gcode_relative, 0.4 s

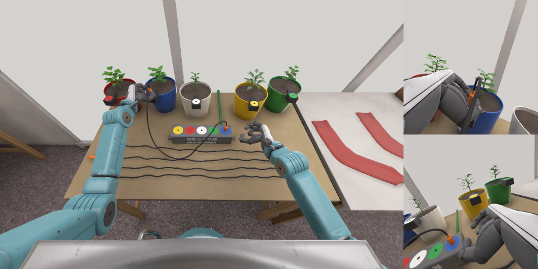R 506 -164 100, 46 74 -49, 84 -54 -1, 16, tips 17 25 106, 17 68 108, 6 43 74. L 680 218 159, 65 -60 -47, -75 -62 -24, 1, tips 25 -35 106, 18 -57 107, 7 -45 63. Base. Head 0 54. Camera 134 -1 592, 59 0 -81, 0 -100 0

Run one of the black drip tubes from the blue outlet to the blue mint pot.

T1 G91 G1 X0.0 Y0.0 Z0.0 A0.0 B0.0 C0.0 S15.9
T2 G91 G1 X0.1 Y-2.9 Z-0.6 A-0.5 B0.6 C-9.9 S0.0
